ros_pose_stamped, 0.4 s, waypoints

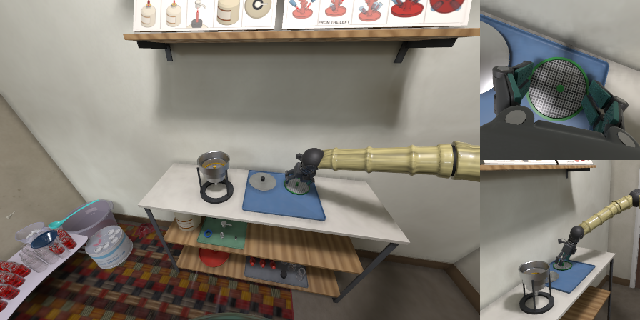R 808 -157 48, 48 5 -88, 8 -100 -1, 96. Camera 137 16 596, 81 16 -56, 19 -98 0
pose: {position: {x: 0.8084, y: -0.1572, z: 0.0480}, orientation: {x: -0.968, y: -0.039, z: -0.249, w: 0.014}}
gripper: {position: 0.0961}

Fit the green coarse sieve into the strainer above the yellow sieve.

pose: {position: {x: 0.8146, y: -0.1601, z: 0.0396}, orientation: {x: -0.967, y: -0.039, z: -0.250, w: 0.014}}
gripper: {position: 0.0578}
